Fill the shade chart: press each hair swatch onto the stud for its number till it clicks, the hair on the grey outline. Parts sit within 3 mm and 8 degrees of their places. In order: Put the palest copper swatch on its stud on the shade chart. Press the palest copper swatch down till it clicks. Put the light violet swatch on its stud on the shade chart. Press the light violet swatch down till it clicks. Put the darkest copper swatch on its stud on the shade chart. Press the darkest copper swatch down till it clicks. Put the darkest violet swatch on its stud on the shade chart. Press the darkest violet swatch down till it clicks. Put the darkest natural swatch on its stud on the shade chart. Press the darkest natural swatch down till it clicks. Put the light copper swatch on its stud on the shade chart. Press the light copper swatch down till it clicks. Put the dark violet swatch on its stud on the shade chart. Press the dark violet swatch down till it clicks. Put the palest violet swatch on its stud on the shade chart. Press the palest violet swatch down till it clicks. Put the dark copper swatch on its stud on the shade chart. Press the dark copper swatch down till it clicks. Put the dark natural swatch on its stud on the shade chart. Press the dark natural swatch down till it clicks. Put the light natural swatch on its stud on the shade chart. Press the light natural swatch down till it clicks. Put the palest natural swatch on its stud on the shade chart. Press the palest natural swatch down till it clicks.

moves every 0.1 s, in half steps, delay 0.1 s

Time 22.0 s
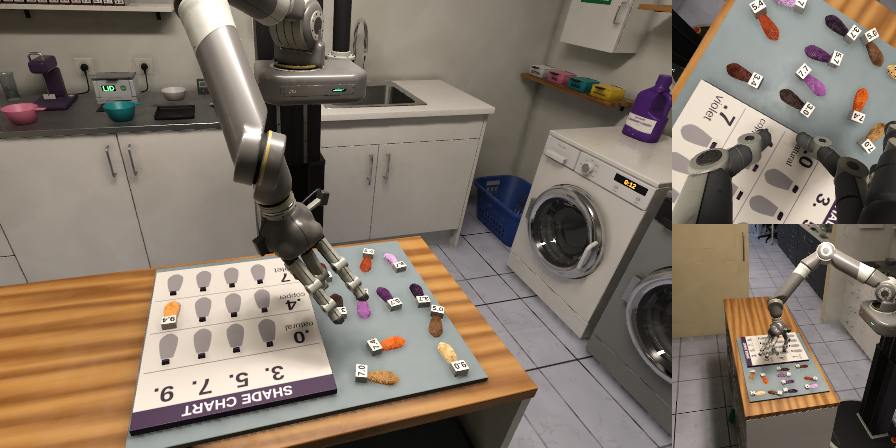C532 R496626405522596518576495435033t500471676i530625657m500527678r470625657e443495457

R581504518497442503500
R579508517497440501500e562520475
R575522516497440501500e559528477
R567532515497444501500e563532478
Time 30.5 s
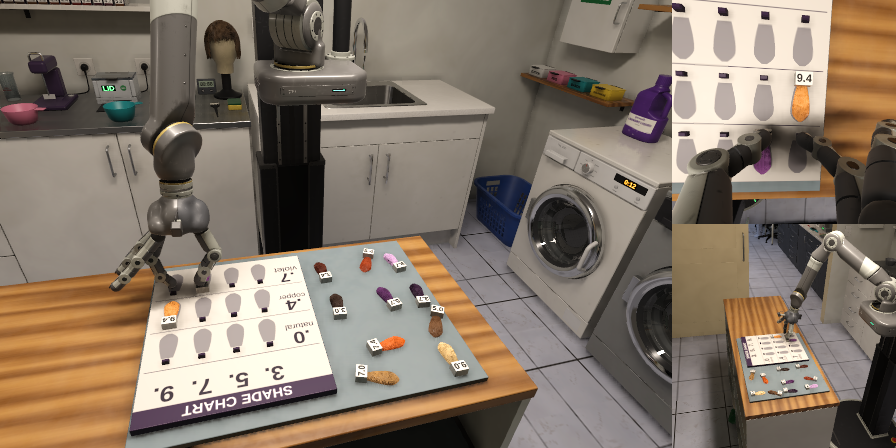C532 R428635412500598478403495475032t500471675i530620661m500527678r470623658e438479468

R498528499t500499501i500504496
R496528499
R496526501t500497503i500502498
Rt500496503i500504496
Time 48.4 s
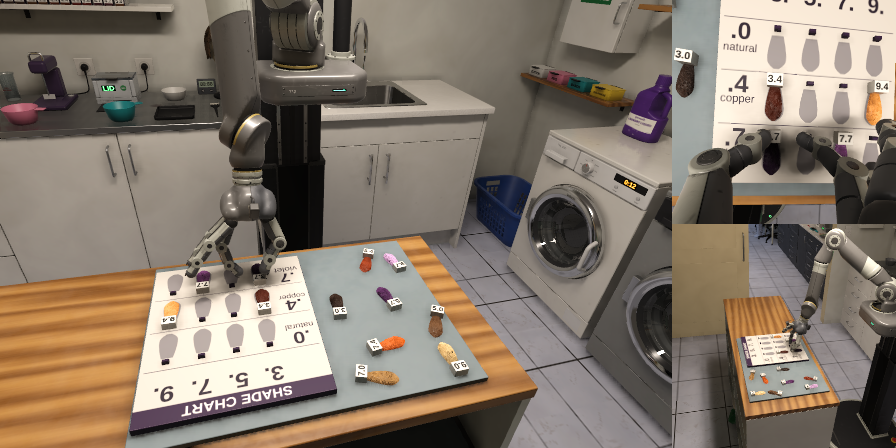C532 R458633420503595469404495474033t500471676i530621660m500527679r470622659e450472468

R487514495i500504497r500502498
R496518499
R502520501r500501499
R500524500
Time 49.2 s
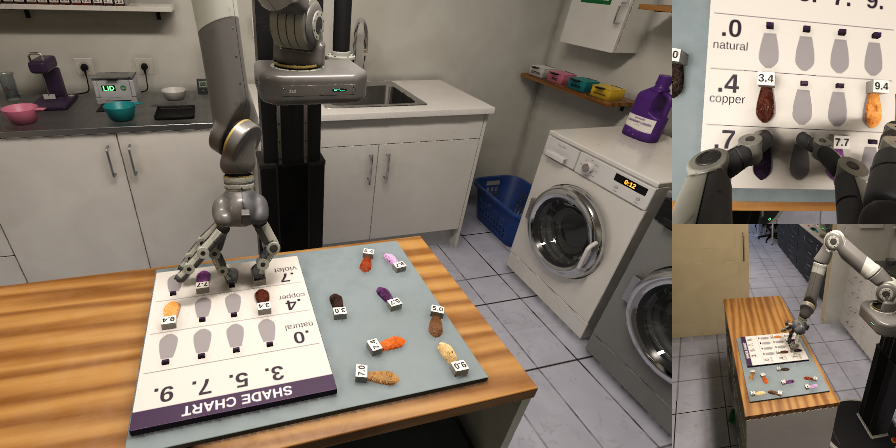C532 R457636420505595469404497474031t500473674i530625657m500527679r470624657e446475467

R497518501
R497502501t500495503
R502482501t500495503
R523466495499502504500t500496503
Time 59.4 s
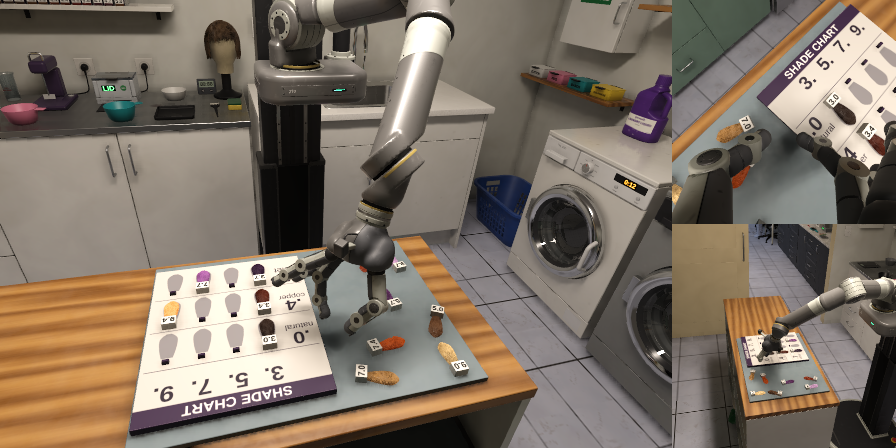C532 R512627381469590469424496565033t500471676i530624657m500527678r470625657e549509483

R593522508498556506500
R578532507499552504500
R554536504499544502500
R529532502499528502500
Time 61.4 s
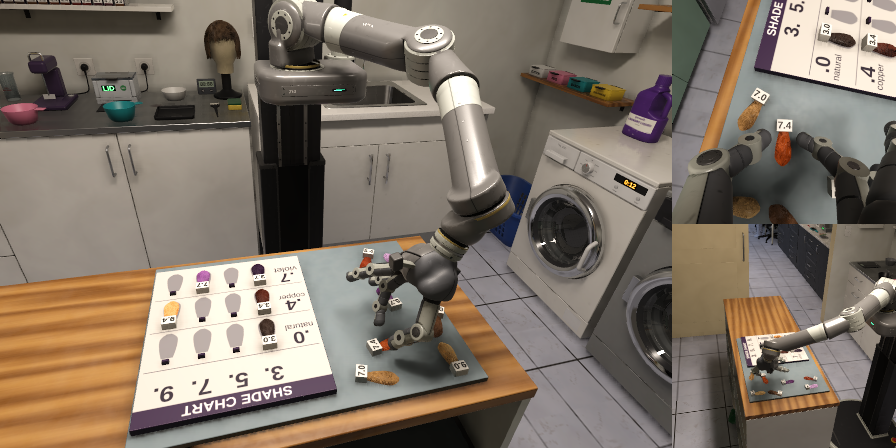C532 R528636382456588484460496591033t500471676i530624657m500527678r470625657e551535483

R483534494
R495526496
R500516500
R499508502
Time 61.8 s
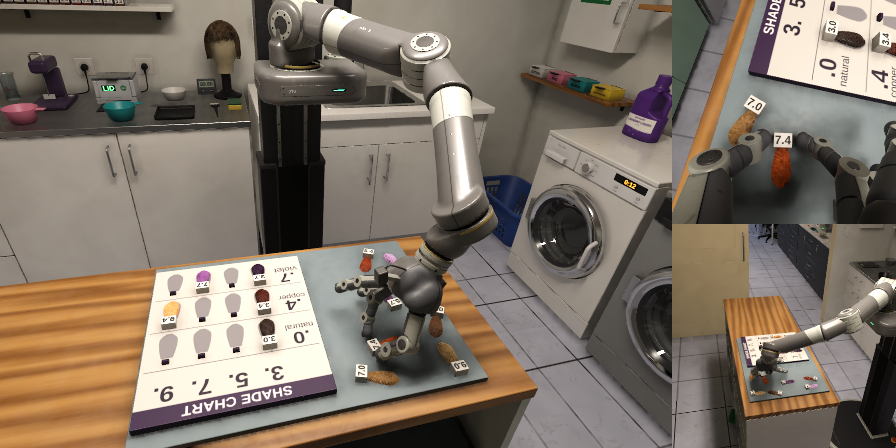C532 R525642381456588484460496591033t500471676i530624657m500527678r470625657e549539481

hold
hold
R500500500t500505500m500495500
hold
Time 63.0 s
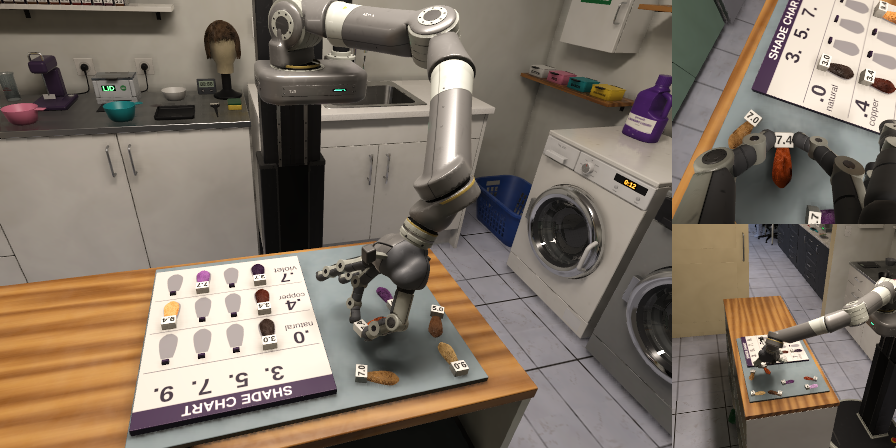C532 R514630383460588475441496581021t500477675i530618662m500521678r470619662e553521485

R392498517502452501500i500492506r500492506
R396500518500454500500i500492505r500492506
R414498516500462500500i500492505r500492505
R431498509502468501500i500492505r500494504
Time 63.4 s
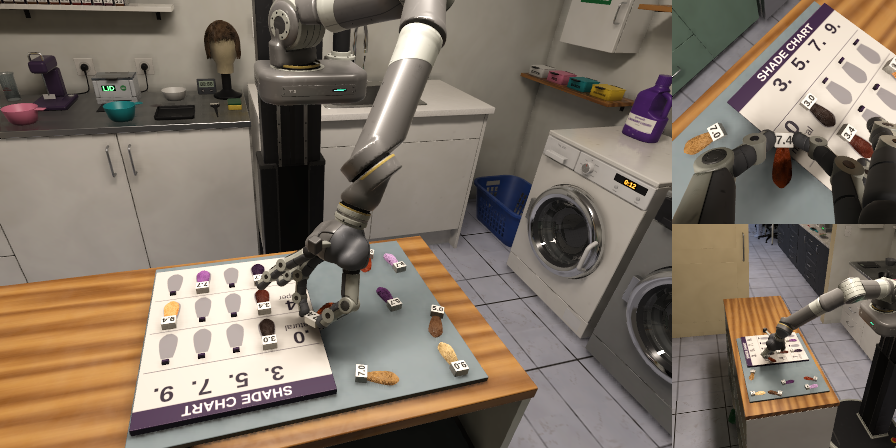C532 R492630386471589464417495556021t500477675i530608669m500521678r470609669e538498475

R440500506502472501500i500492505r500497502
R442500509500474500500i500492505r500496502
R442498509500474500500i500492504r500498501
R442498507500474500500
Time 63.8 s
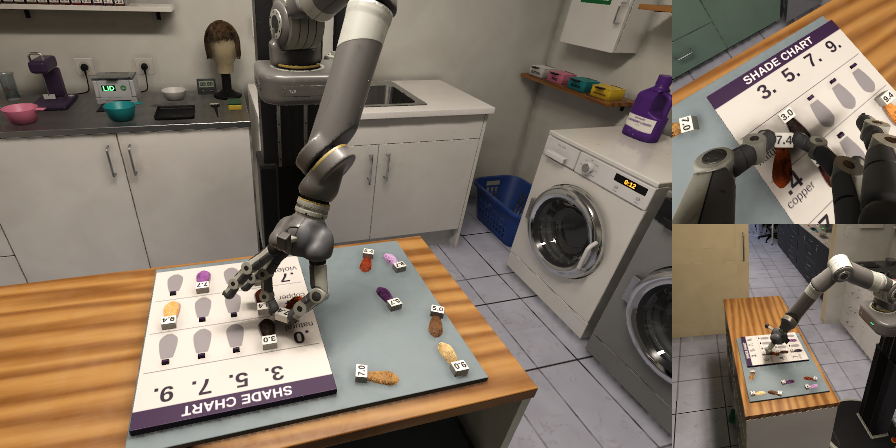C532 R479630388478589459407494537021t500477675i530599675m500521678r470603673e512484465

R442498507502474501500r500497501
R440498508503474499500i500498501e377476482
R437500509501472498500e375482487
R433500510501470498500r500495502e372486495
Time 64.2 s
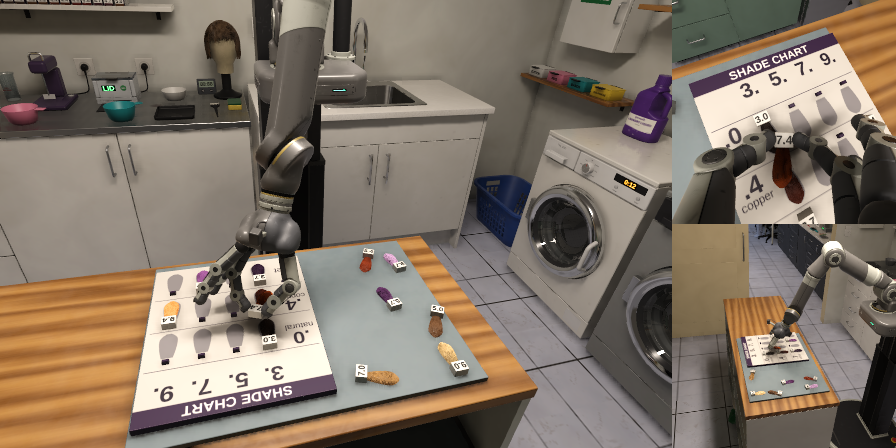C532 R466630390486589456402493516021t500477675i530595676m500521678r470600674e485478460

R431500509501470498500e372492501
R428504511503468499500m500485494r500495502e370498509
R426506510503466499500e367504516
R428510511500466500500
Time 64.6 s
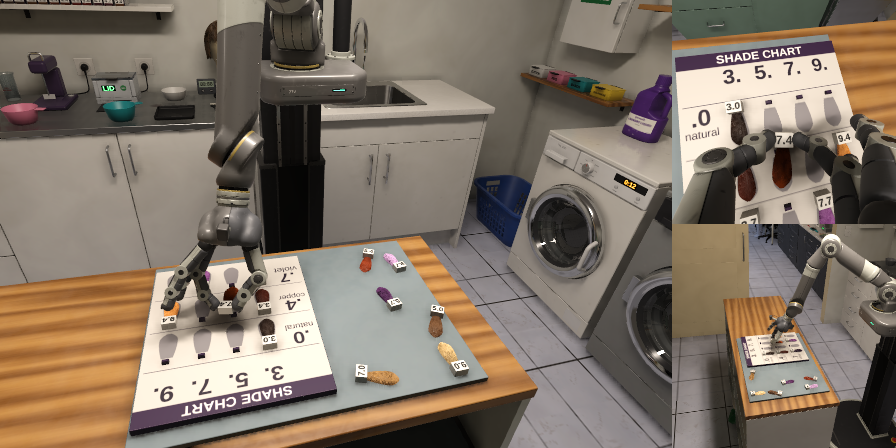C532 R451630392498589455401493491021t500477675i530595676m500521678r470595676e458478462

R435518511500468500500
R455520507501478498500
R478514503501490498500
R497510503
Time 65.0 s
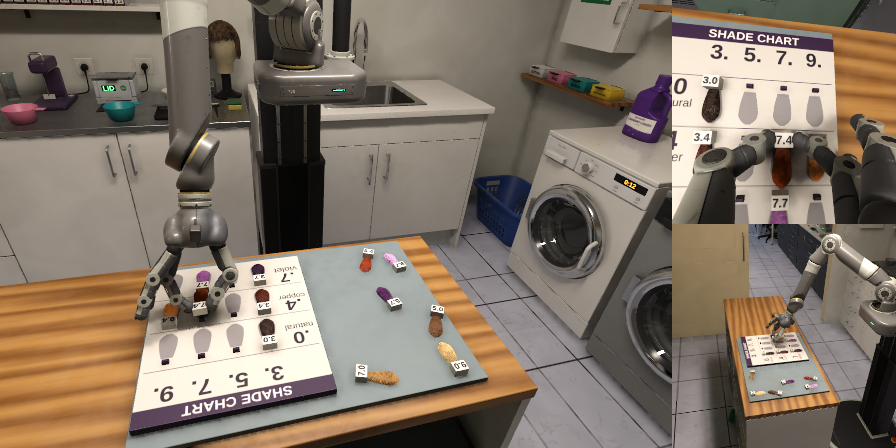C532 R441633393506589455404493475021t500477675i530595676m500521678r470595676e439481466

hold
R502500501500502500500
R498500499
hold
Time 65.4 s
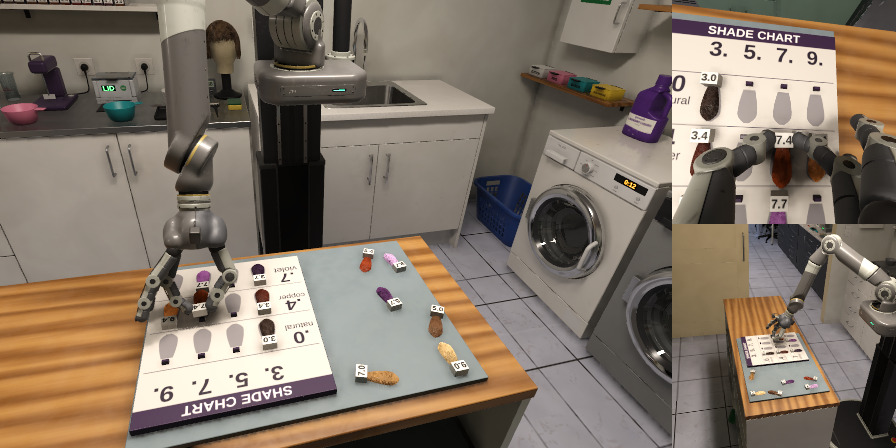C532 R441634393506589455404493474021t500477675i530595676m500521678r470595676e438483466

R502506501500502500500
R504512501500504500500
R502516501500504500500
R502518501
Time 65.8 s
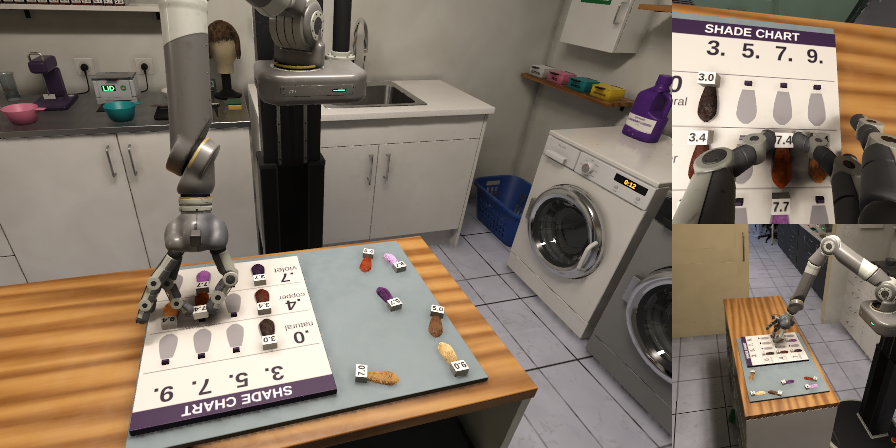C532 R441636393505589455403493477021t500477675i530595676m500521678r470595676e439484464

R502514501
R500508500
hold
hold
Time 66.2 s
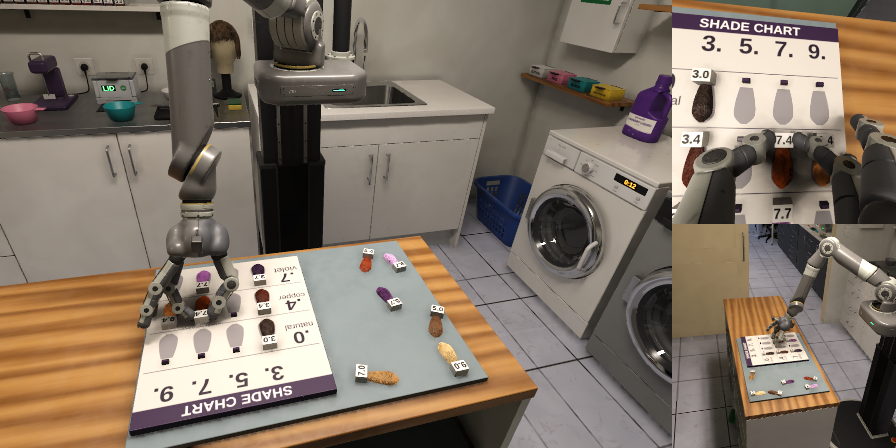C532 R441638393505589455403493477021t500477675i530595676m500521678r470595676e440486463

hold
hold
hold
R502500501
hold
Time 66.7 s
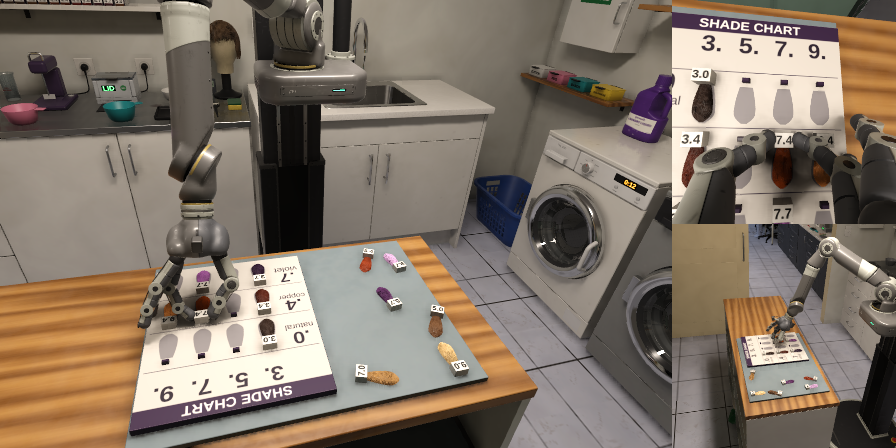C532 R441638393505589455403493477021t500477675i530595676m500521678r470595676e440486463

hold
R502502501t500504499m500492498
Rt500499500m500499500
Rt500498500m500501500
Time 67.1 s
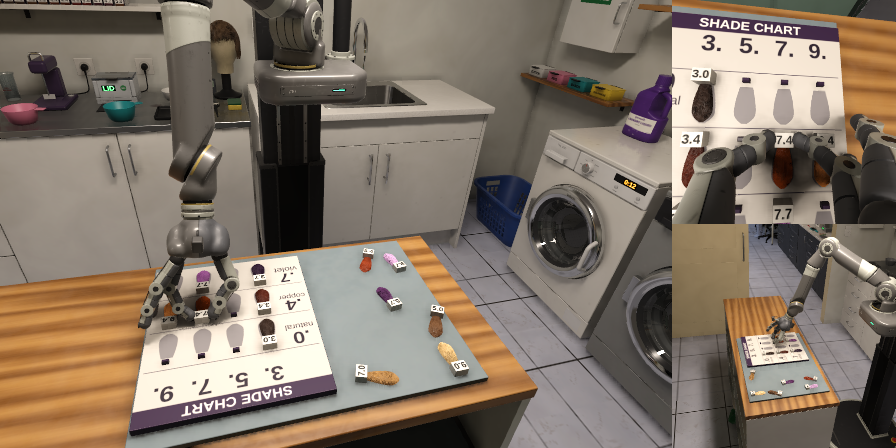C532 R441639393505589455403493477022t500477676i530595676m500522678r470595676e440486463

Rt500497500m500502500
Rt500496500m500503500
hold
R500496500
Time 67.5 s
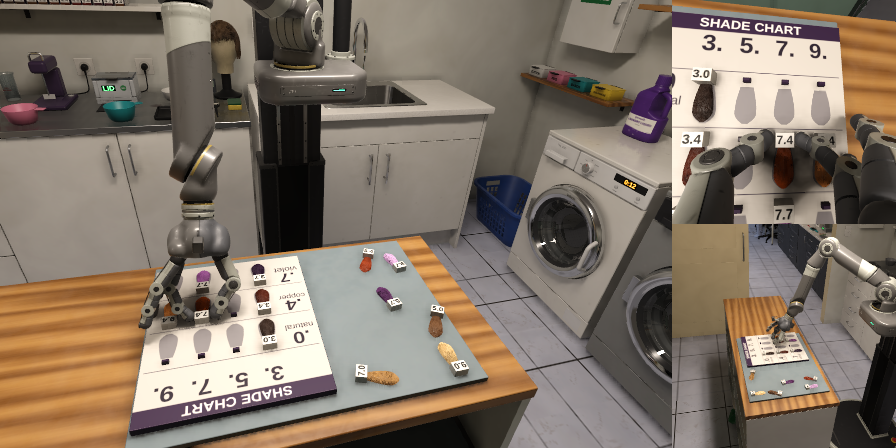C532 R442639393505589455403493477029t500473676i530595676m500525678r470595676e440486463

R500488500i500511494m500501500r500511494
R499478502t500499500i500519490m500501500r500517491
R496474501t500499500i500520488r500517490
R480478495t500499500i500515489r500515490
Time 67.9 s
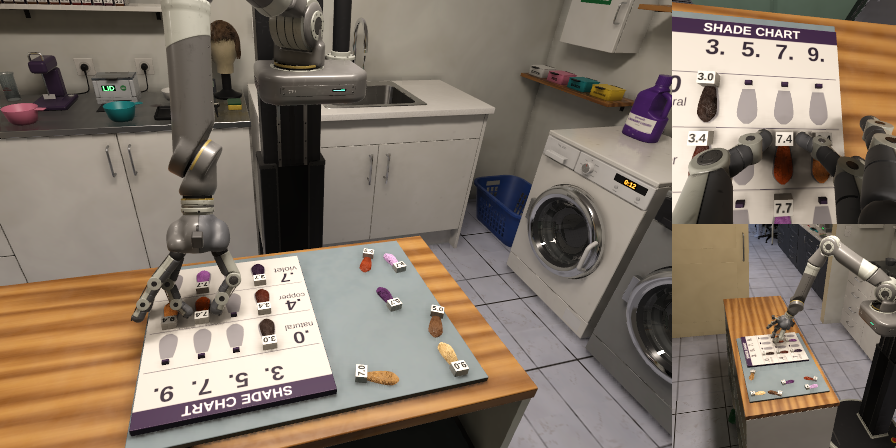C532 R442635393505589455403493477031t500472676i530610669m500526678r470607670e440484464

R467488490i500506495m500501500r500513491
R465498492i500506495r500510493
R472506494r500506495
R484514497
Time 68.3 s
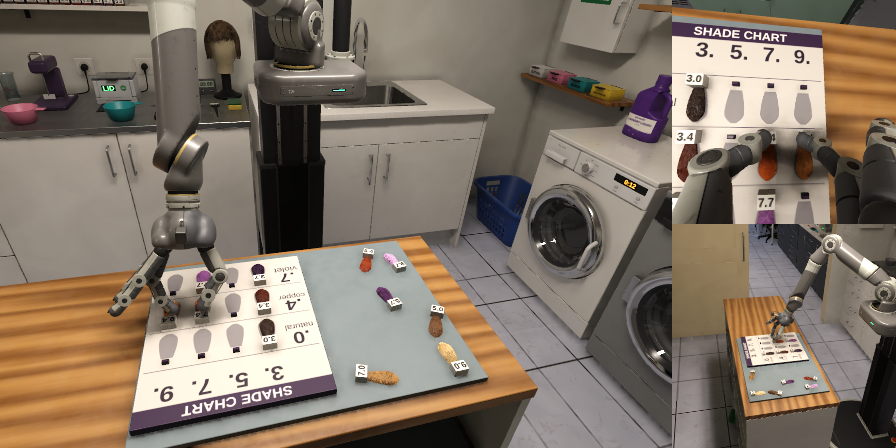C532 R434634392505589455403493477033t500471676i530616665m500527678r470623659e432484468

R496522499i500506495
R500524500r500501499
R498530499t500498501
R496530499i500505496
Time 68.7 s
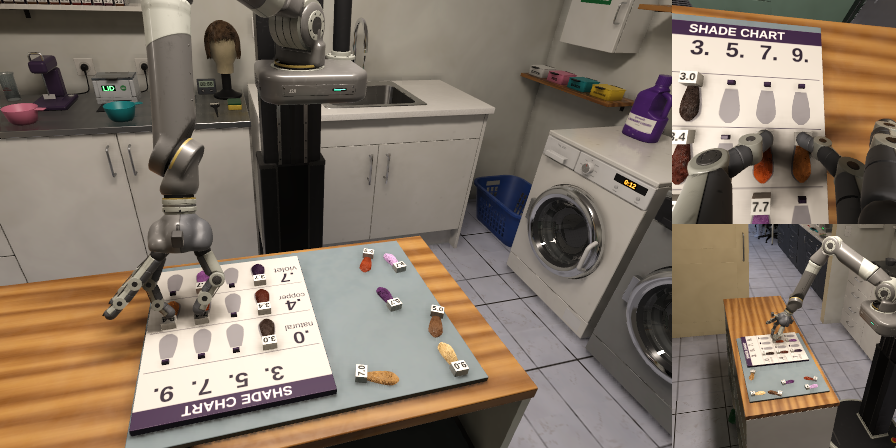C532 R435636392506589454403494476030t500474674i530619662m500527678r470624657e430487468

R496528501t500495503i500505496
Rt500495503i500505496
Rt500494504i500503497
R496524499
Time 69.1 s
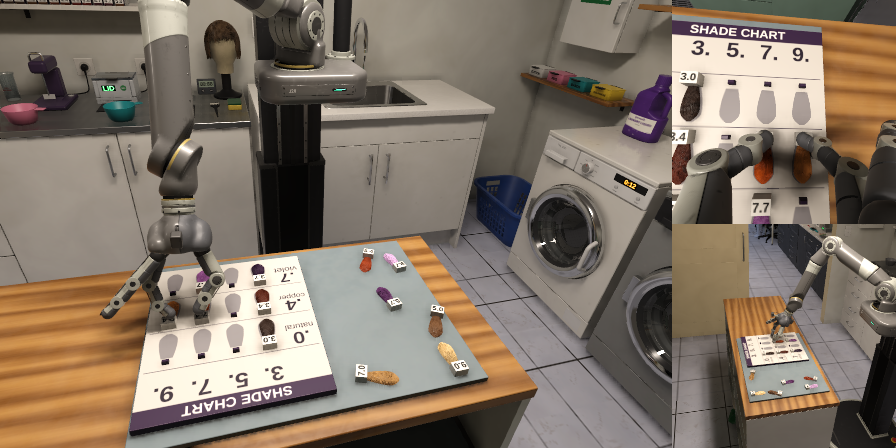C532 R434636392507589454403495476030t500474674i530623658m500527678r470624657e428487468

R496506499t500493504
R500484500t500493504
R520462503t500494503
R543448509497498503500t500499500
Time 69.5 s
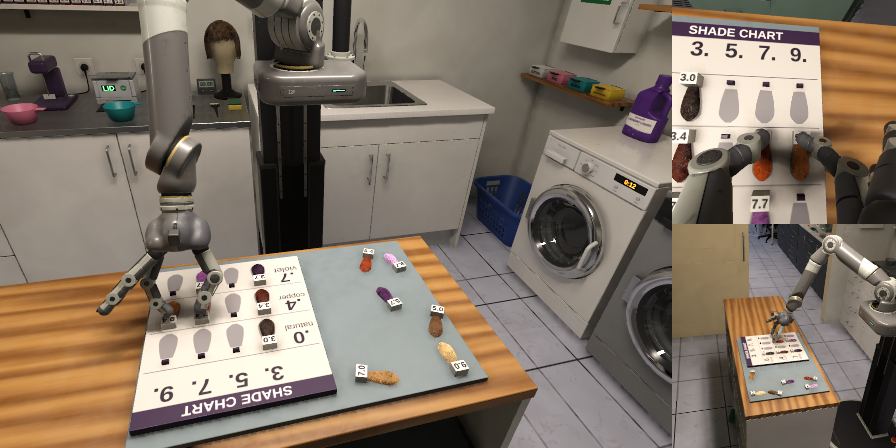C532 R435632392506589455403494477037t500467678i530624657m500527678r470624657e432482469

R568460518497496501500t500503498
R582478521498496499500
R590492521496496499500e583474483
R591498524496494499500t500501499e588482480
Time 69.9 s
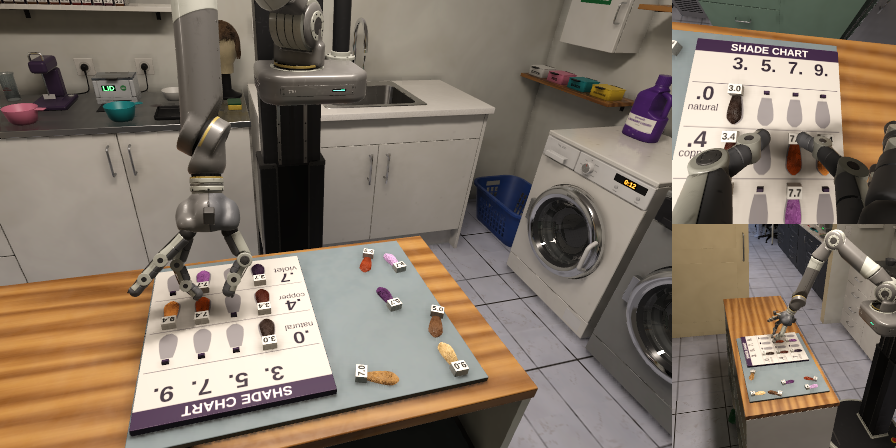C532 R450626395507588453404494474034t500470676i530624657m500527678r470624657e442475469

R594500523e584486485
R594500523498496499500e578490490
R592500522496496499500e575492491
R591500524496496499500e575494493
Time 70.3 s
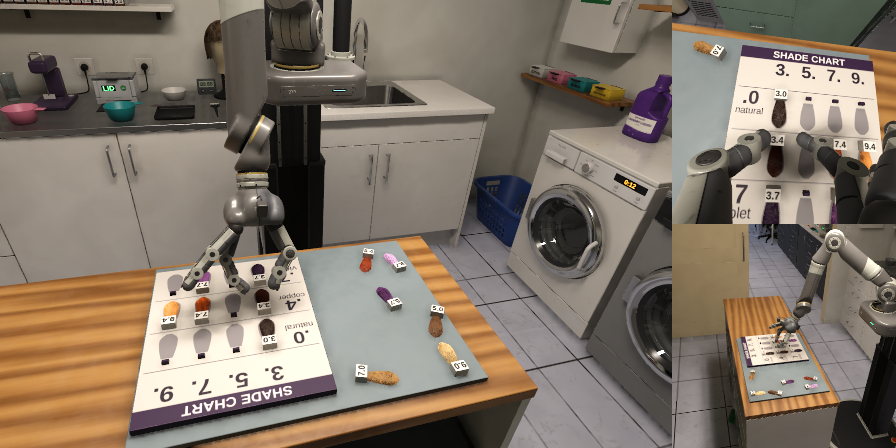C532 R471625401509587451404494471034t500471676i530624657m500527678r470624657e461472466

R593502525498494499500e575496497
R594502523498494499500
R594502523497496497500
R591500524497496497500
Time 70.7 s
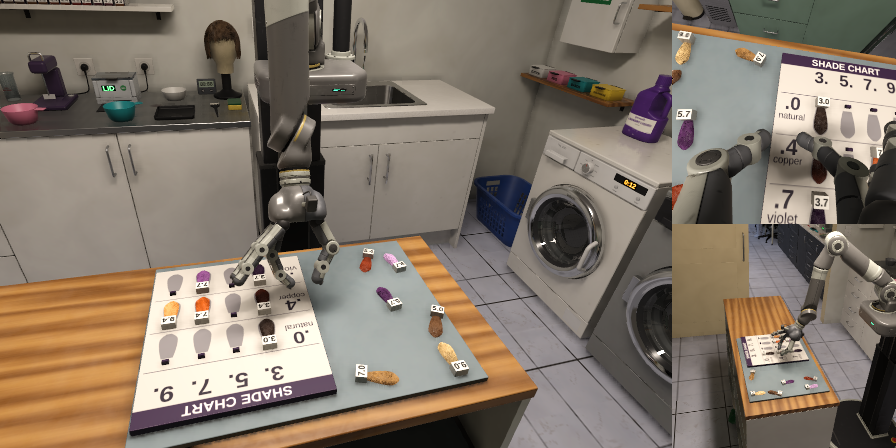C532 R492625406512586450406494468034t500471676i530624657m500527678r470624657e477470465

R591500524498496499500
R594500523498496499500
R594502523496494499500e573506515
R589506523496494499500e573510515
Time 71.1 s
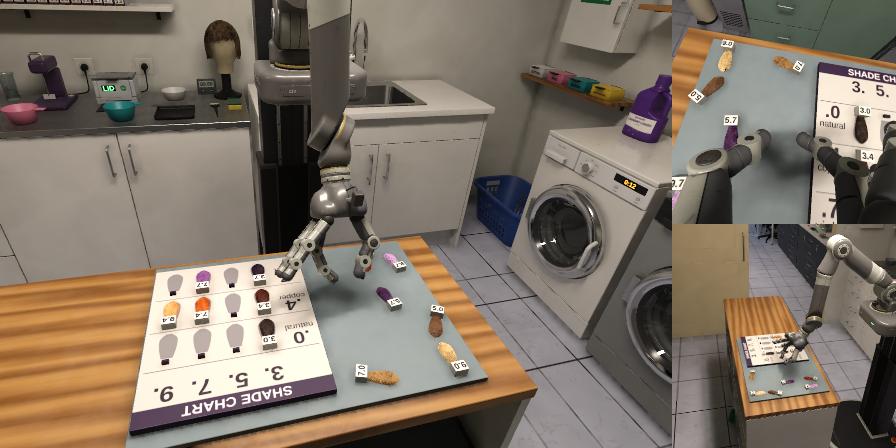C532 R516626412515584448407495464034t500471676i530624657m500527678r470624657e497471468

R587518523497496497500e569520508
R584530519497496497500
R563538514
R541536510498498499500
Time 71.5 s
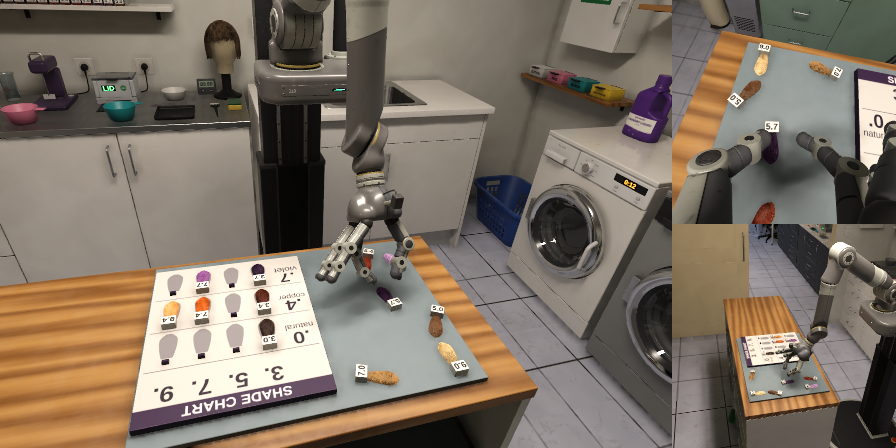C532 R532630416518583447408495462034t500471676i530624657m500527678r470624657e509475469

R519524507
R503512503
R500504500
hold
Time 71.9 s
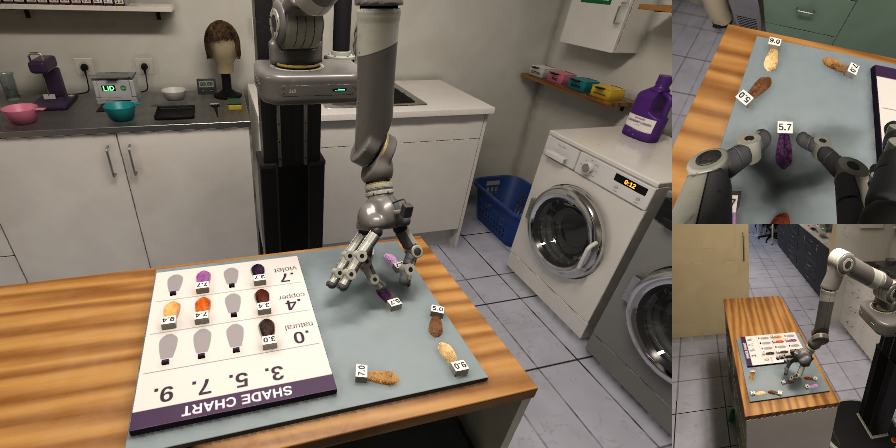C532 R536635417518583447408495461034t500471676i530624657m500527678r470624657e514480468

hold
R500508483500496500500
R503518469
R504528472501498498500
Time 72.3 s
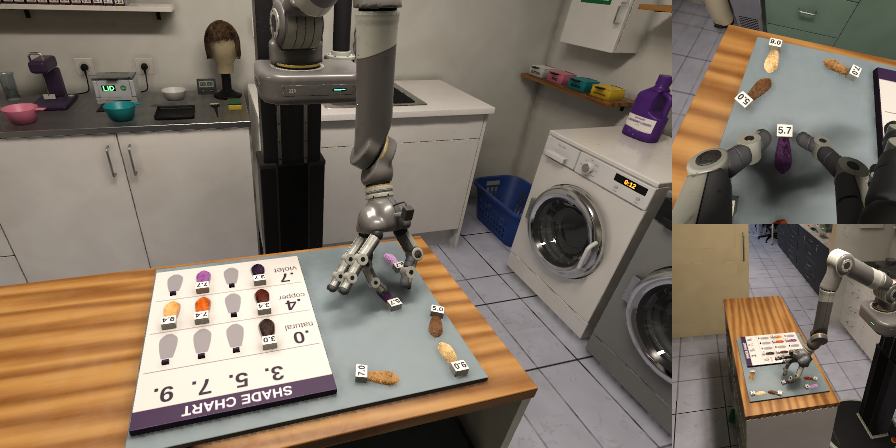C532 R536637413519582447409495460034t500471676i530624657m500527678r470624657e513483466

R505532485
R502526494
R501516498
R500508500
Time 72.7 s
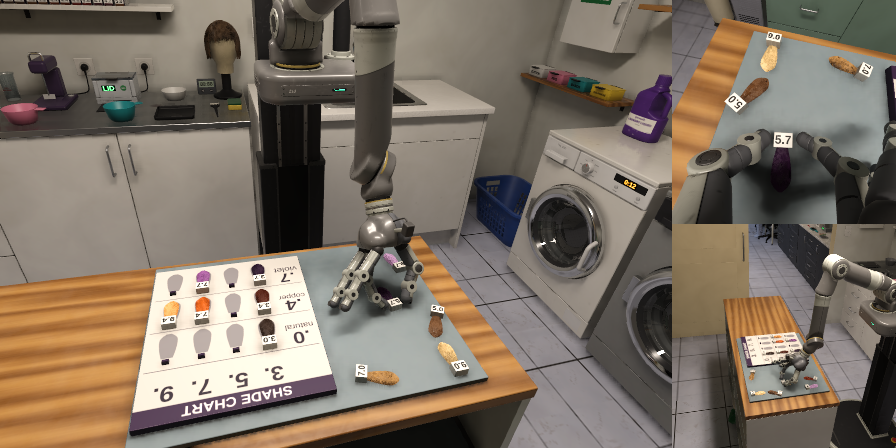C532 R537643411520582447409496459034t500471676i530624657m500527678r470624657e512489462

hold
hold
R499500502t500504501m500494500
hold
R500498500t500505500m500494500
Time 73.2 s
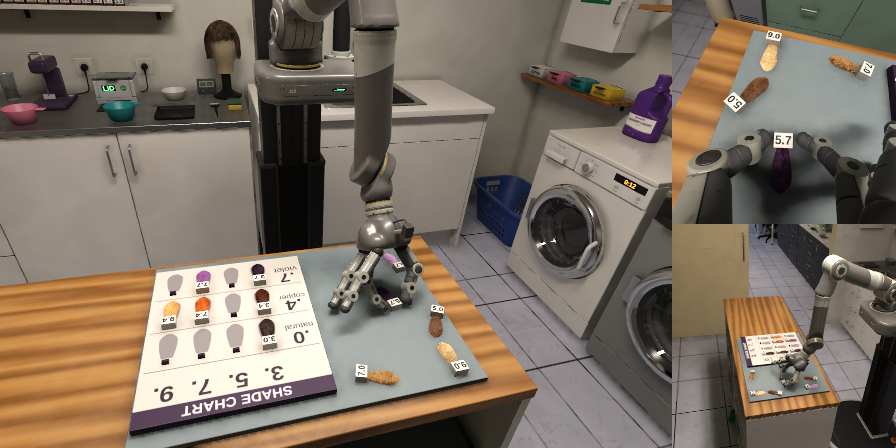C532 R537643411520582447409496459030t500471676i530624657m500525678r470624657e512489462

R498496499t500506500m500494500
R498484499t500506500m500494500
R496468501t500503499m500495498
R478448503t500506497i500495504m500490495r500495504
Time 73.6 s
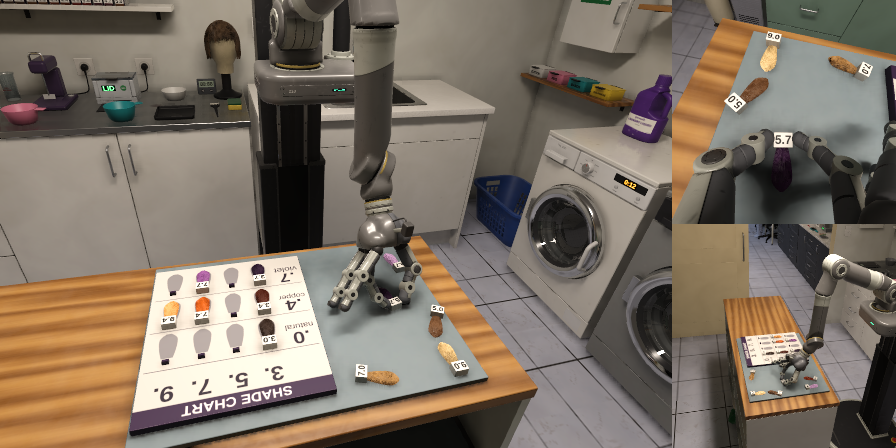C532 R536640411520582447409496459023t500476677i530624657m500521679r470624657e511485464

R454438505499502502500t500509496i500493506m500484493r500493506
R430454505499504502500t500510496i500492506r500492506
R413480507501506503500i500492506r500492506e449476499
R406496507i500492506r500492506e446490491
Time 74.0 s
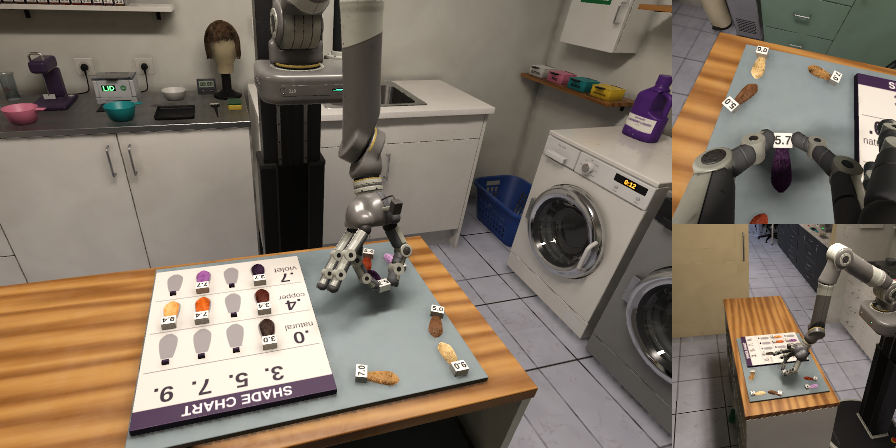C532 R524630412518582446408495461021t500476676i530617663m500520678r470617663e502475466

R404502508499504502500i500492505r500492505
R403500510499506502500i500492505r500492505
R405500511502506501500i500492505r500492505
R404500508502506501500i500492505r500492505
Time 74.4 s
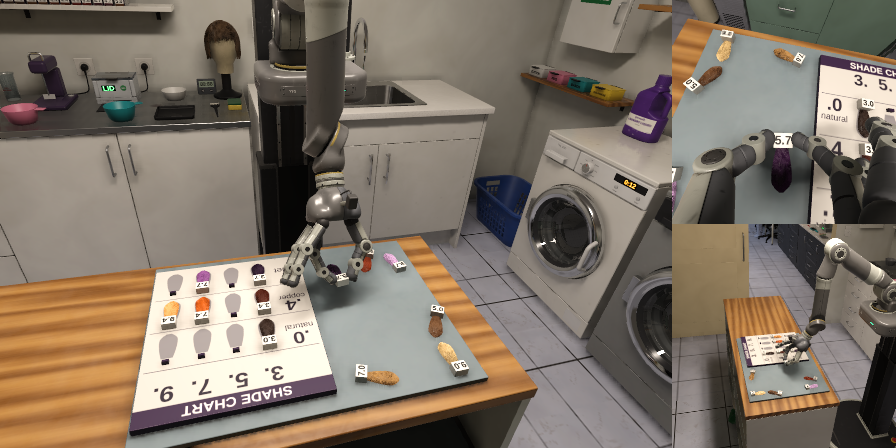C532 R503630414515583446407494465021t500476676i530607669m500520678r470607670e488474463

R404500508499506502500i500492505r500492505
R406500509499504502500i500492504r500493504e442498496
R406500509501504503500
R404500508501506503500
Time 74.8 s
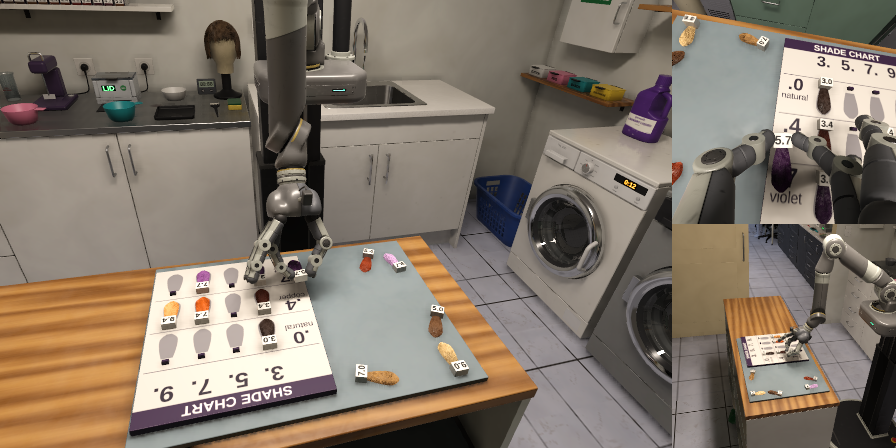C532 R481630416512583446405493468021t500476676i530598675m500520678r470598675e473474463

R404502508501506503500i500498501
R403504510499504502500
R409508510499504502500e439508504
R425514507501504503500e456514499
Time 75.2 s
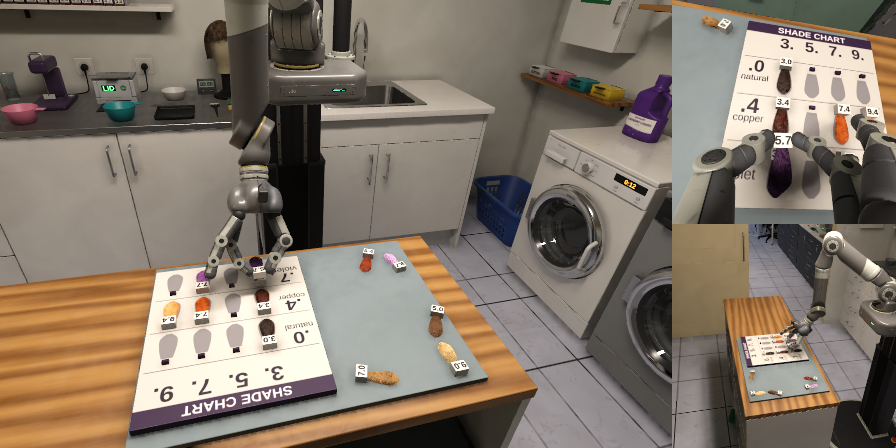C532 R460630419508583445404491472021t500476676i530595676m500520678r470597676e459475464

R447518505502504501500e467518497
R473516503
R492510499
R501504498
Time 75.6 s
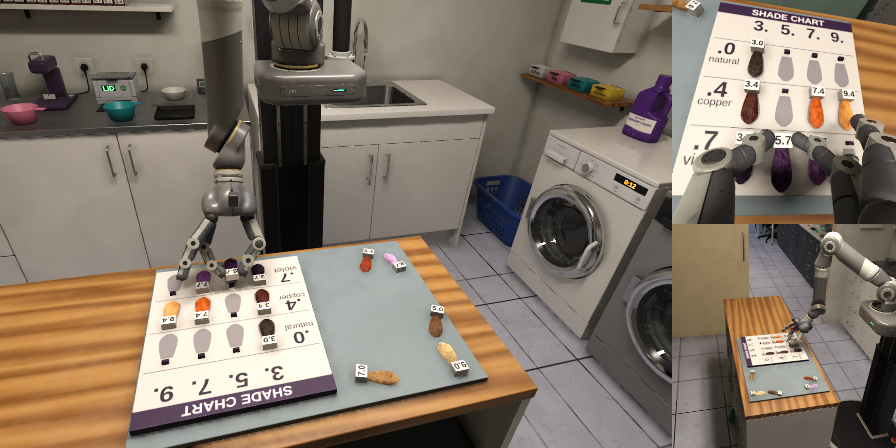C532 R450634419507584446404491474021t500476676i530595676m500520678r470597676e454477463

R502502501499500502500
hold
hold
R500508500500504500500
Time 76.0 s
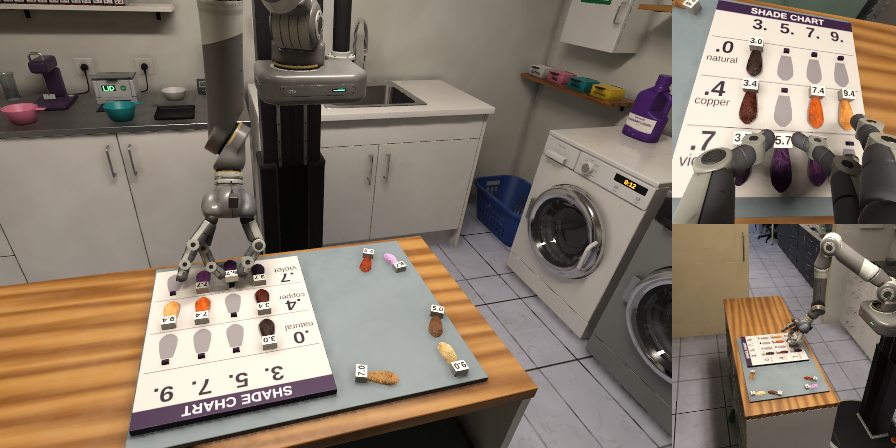C532 R450634419506584446404490474021t500476676i530595676m500520678r470597676e454478462

R499516497498508499500
R501518498
R501514498
R500510500
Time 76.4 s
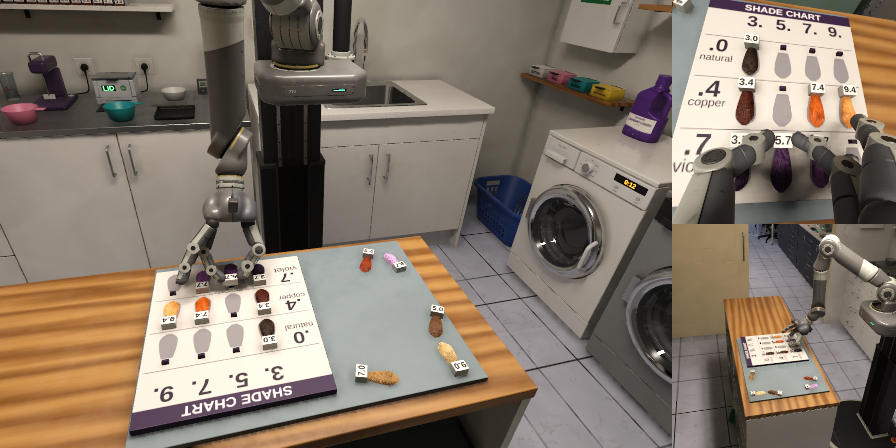C532 R450637419505583445403490477021t500476676i530595676m500520678r470597676e454481461

R500506500
R500502500
hold
hold
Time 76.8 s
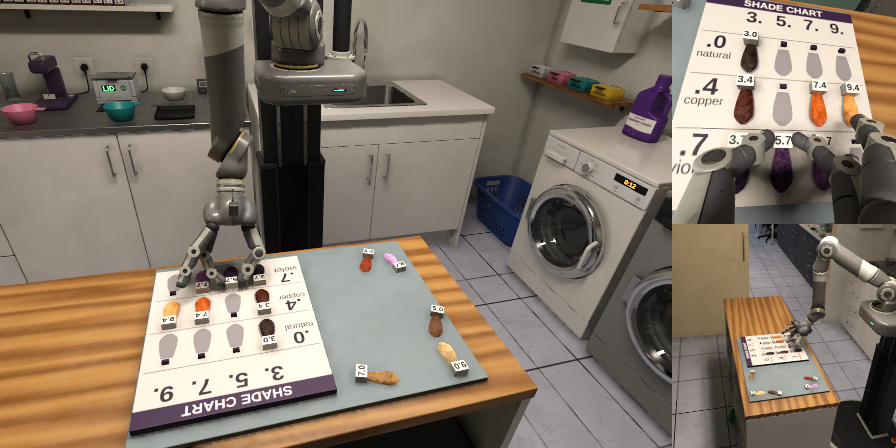C532 R450639419505583445403490477021t500476676i530595676m500520678r470597676e454483460

R500500500t500505499m500492498
R500502500t500501500m500499500
Rt500498500m500501500
Rt500497500m500502500
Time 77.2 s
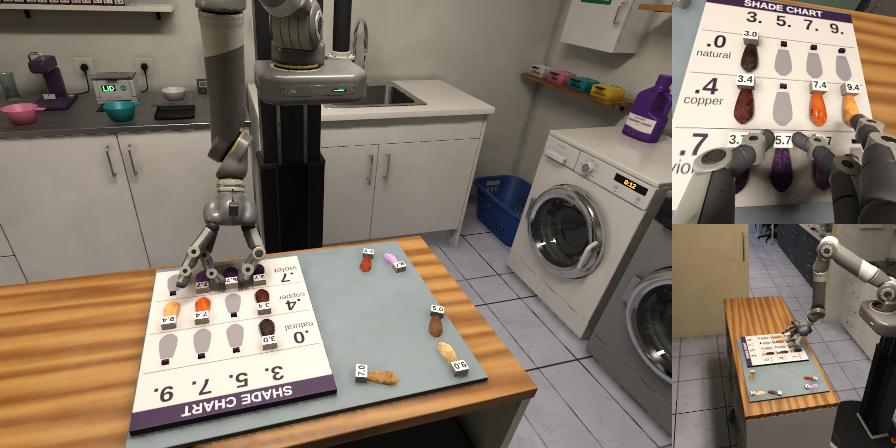C532 R450639419505583445403490477023t500475676i530595676m500521679r470597676e454483460

Rt500496499m500503499
Rt500496500m500504500
R500494500t500498500i500507497m500504500r500506497
R500488500i500517491r500516491
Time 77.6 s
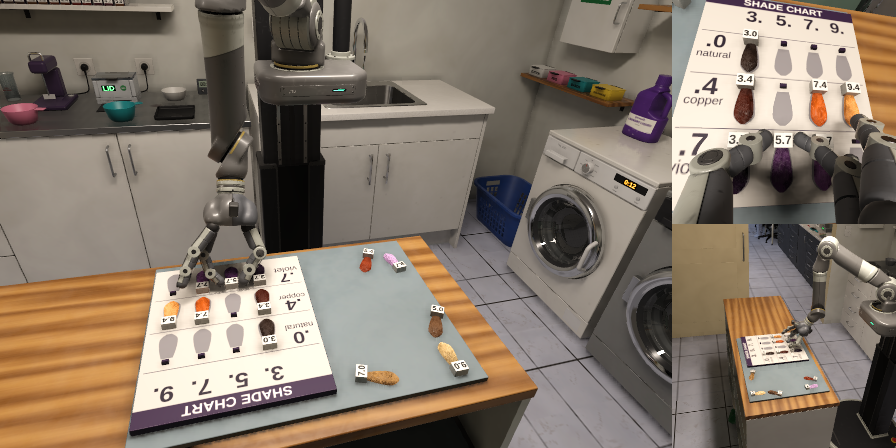C532 R450639419505583445403490477030t500471676i530595676m500525678r470597676e454482460

R500478500i500520488r500516490
R498472499i500519487r500513491
R484478498i500512491r500510492
R466488494i500509493r500511491
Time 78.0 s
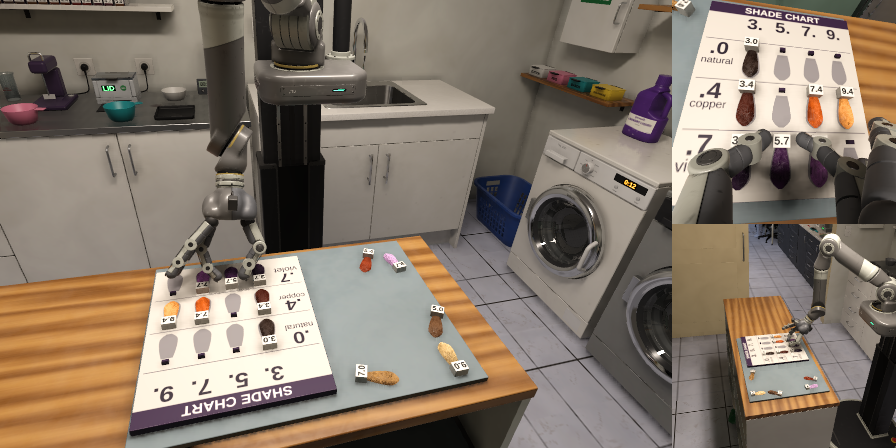C532 R449634419505583445403490477032t500471676i530618663m500526678r470614665e453478463

R462500493
R472508496501500498500i500503497
R486514497i500502498r500502498e491514495
R496518499i500503497
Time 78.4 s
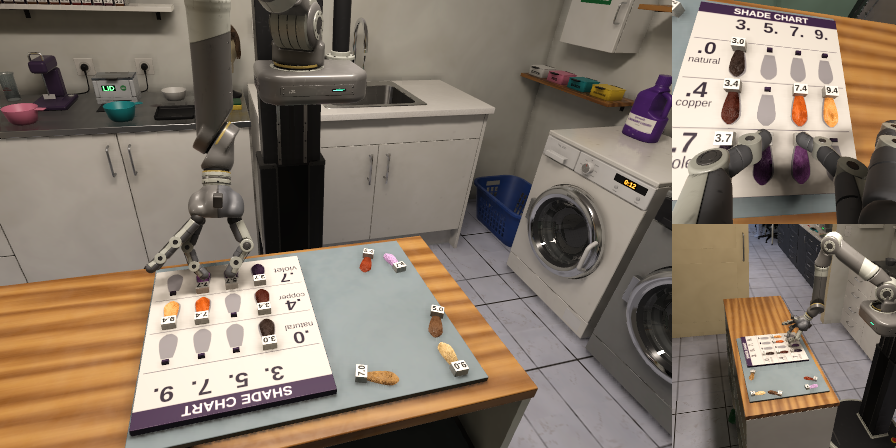C532 R443634418505583445403491477032t500471676i530622659m500527678r470623658e448478464

R500520500r500501499
R497524501t500498501
R497524501t500496502i500504496
hold
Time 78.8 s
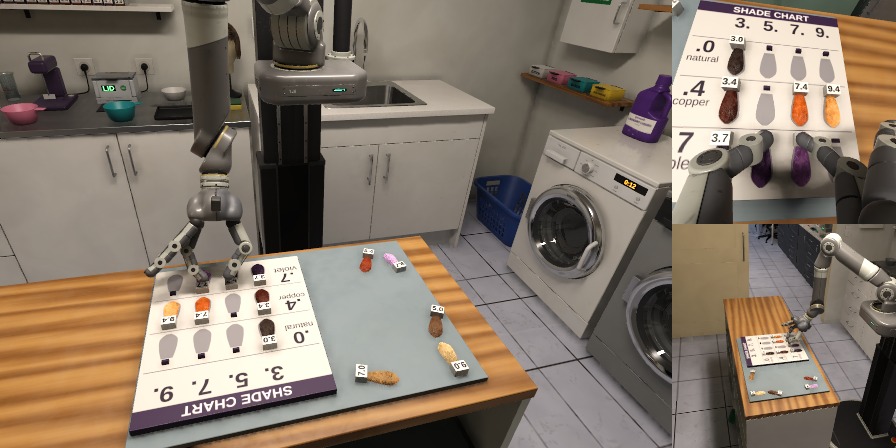C532 R443636418507583444403492477030t500474674i530622660m500527678r470624657e447480463

Rt500495503
Rt500494503
R496518501t500493504
R496502501t500492504
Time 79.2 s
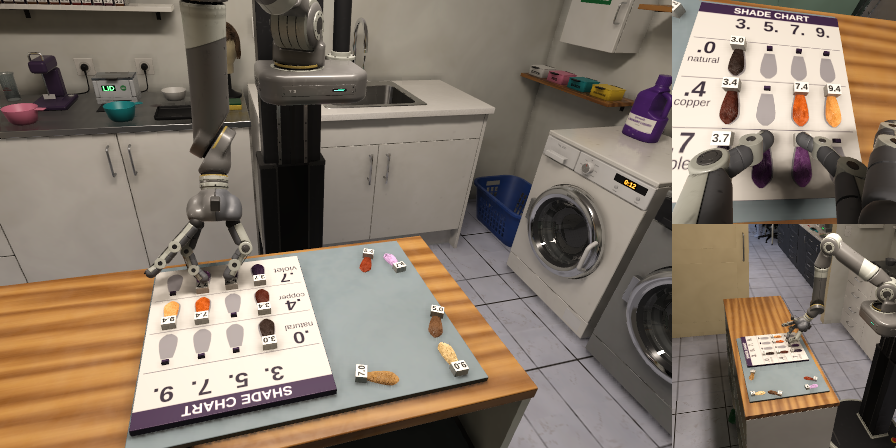C532 R443636418507583444403493477030t500474674i530622659m500527678r470624657e446480463

R500482500
R523462506501498504500t500493502
R550448516t500500499
R572460524499496502500t500503499
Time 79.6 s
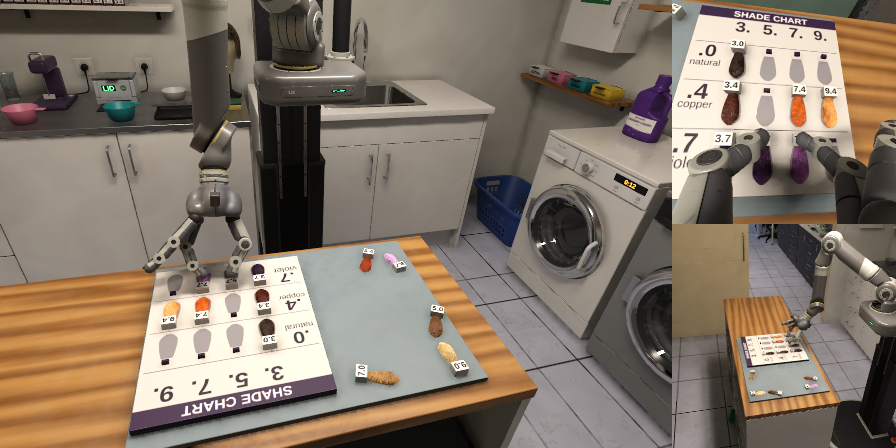C532 R446630419506583445403492476037t500467678i530622659m500527678r470624657e452473467

R590480528500494500500t500504499e566476500
R597494530501496498500t500503499e571488491
R601498532501496498500e568494493
R601500534501494498500e568498494
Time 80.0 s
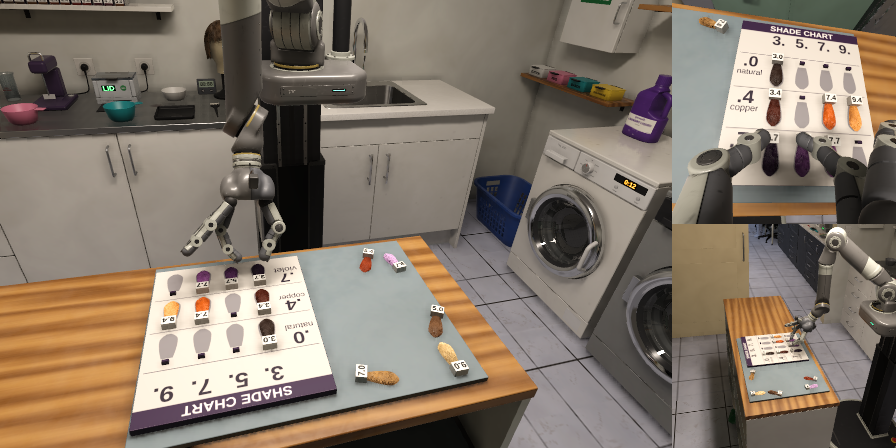C532 R463625424508583445404492474034t500470677i530622659m500527678r470624657e463469467

R599502533e569500497
R599502531501496498500e570502500
R601500532501494498500
R601500532500494500500
